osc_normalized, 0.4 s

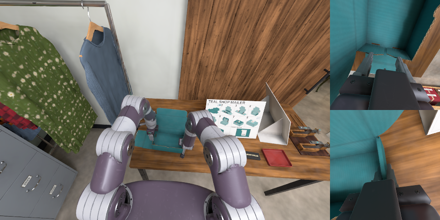R 495 -109 32, 53 -3 -85, -7 -100 -1, 13. L 507 130 82, 2 0 -100, -100 7 -2, 66. Base. Camera 18 5 905, 67 5 -74, 7 -100 0

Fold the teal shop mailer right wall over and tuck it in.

[0.000, 0.000, 0.000, 0.000, 0.000, 0.000, 0.97, 0.000, 0.000, 0.000, 0.000, 0.000, 0.000, -0.44, 0.000, 0.000, 0.000]
